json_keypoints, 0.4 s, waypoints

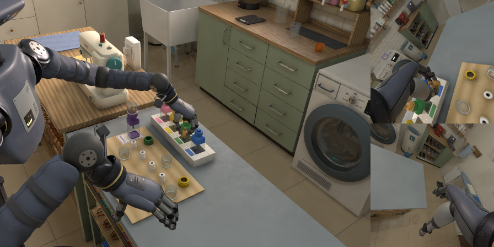R 474 -385 378, 0 0 -100, 100 0 0, 96, tips 15 -12 123, 21 106 124, 4 106 125, -13 107 122, -28 104 102. L 605 198 179, 0 0 -100, -98 20 0, 16, tips 15 -32 124, 24 -62 125, 6 -62 125, -10 -42 56, -22 -41 51. Base. Camera 507 -902 987, 7 82 -57, 100 -6 4
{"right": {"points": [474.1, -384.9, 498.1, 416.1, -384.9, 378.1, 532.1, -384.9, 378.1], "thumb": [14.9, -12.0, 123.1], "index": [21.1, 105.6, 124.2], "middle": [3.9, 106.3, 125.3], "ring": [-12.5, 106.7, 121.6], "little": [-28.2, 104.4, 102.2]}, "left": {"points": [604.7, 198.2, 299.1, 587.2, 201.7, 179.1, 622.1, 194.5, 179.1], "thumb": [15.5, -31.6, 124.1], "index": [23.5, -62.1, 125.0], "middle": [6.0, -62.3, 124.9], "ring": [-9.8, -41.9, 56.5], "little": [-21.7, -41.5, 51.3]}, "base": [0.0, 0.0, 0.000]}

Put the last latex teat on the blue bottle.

{"right": {"points": [474.1, -384.9, 498.1, 416.1, -384.9, 378.1, 532.1, -384.8, 378.1]}, "left": {"points": [660.7, 249.3, 308.2, 650.3, 251.3, 188.2, 670.7, 248.5, 188.2], "thumb": [16.4, -40.9, 121.3], "index": [23.2, -56.9, 123.3], "middle": [5.9, -58.2, 123.4], "ring": [-9.9, -42.0, 56.2], "little": [-21.2, -41.4, 51.4]}, "base": [-0.1, 0.0, 0.000]}
